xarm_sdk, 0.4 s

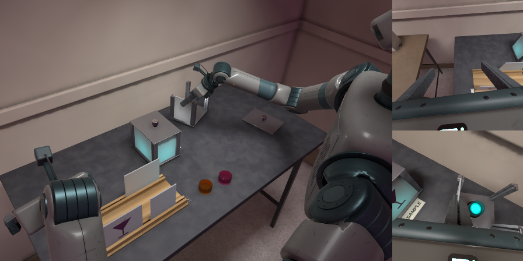R 707 -422 120, 61 -1 -79, -1 -100 0, 3. L 646 374 346, 69 -24 -69, -29 -96 4, 128. Camera 204 622 908, 30 -72 -63, -90 -44 8
right.set_servo_cartesian([707.1, -421.8, 120.0, -180.0, -37.8, -0.6])
right.set_gripper_position(21)
left.set_servo_cartesian([646.3, 374.0, 345.5, 176.8, -46.6, -14.8])
left.set_gripper_position(850)

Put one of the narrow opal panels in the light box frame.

right.set_servo_cartesian([707.3, -421.6, 118.0, -180.0, -37.8, -0.5])
right.set_gripper_position(0)
left.set_servo_cartesian([646.1, 374.1, 345.6, 176.9, -46.5, -14.8])
